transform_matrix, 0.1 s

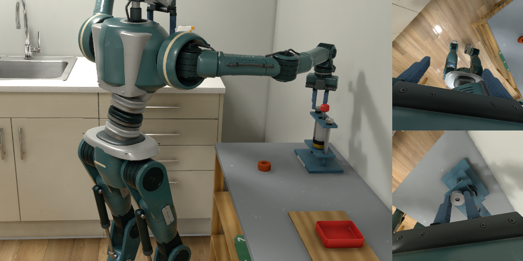R 597 -388 1025, 0 0 -100, 38 -93 0, 27. L 259 126 1270, 0 0 -100, 0 -100 0, 110. Base. Camera -1093 -1340 1626, 68 64 -36, 69 -72 4
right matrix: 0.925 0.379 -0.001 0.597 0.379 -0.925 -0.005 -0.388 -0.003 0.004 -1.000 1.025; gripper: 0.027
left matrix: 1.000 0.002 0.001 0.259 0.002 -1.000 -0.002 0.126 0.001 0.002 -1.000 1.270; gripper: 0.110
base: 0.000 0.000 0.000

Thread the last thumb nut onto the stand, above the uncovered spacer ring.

right matrix: 0.821 0.570 -0.001 0.597 0.570 -0.821 -0.013 -0.388 -0.009 0.010 -1.000 1.024; gripper: 0.042
